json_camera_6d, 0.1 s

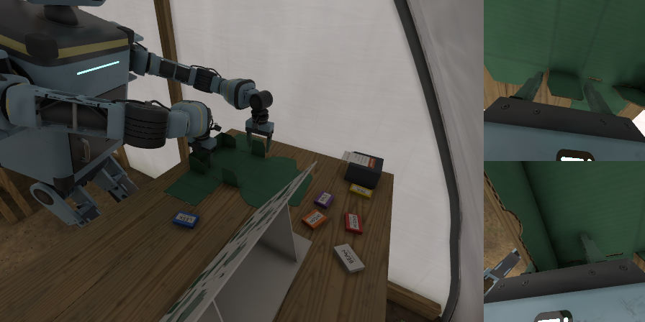R -161 6 935, -3 82 57, 87 30 -39, 59. L 73 -62 978, -1 83 56, -87 -28 41, 80. Base. Camera 544, 1 -83 -56
{"right": {"position": [-0.161, 0.006, 0.935], "rotation": [0.491, -0.480, 0.727, 0.871, 0.304, -0.387], "gripper": 0.059}, "left": {"position": [0.073, -0.062, 0.978], "rotation": [-0.495, 0.483, -0.723, -0.869, -0.282, 0.407], "gripper": 0.080}, "base": [0.000, 0.000, 0.000]}

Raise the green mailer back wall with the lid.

{"right": {"position": [-0.160, 0.020, 0.940], "rotation": [0.490, -0.476, 0.730, 0.869, 0.328, -0.370], "gripper": 0.060}, "left": {"position": [0.070, -0.064, 0.984], "rotation": [-0.494, 0.482, -0.724, -0.869, -0.283, 0.405], "gripper": 0.080}, "base": [0.000, 0.000, 0.000]}
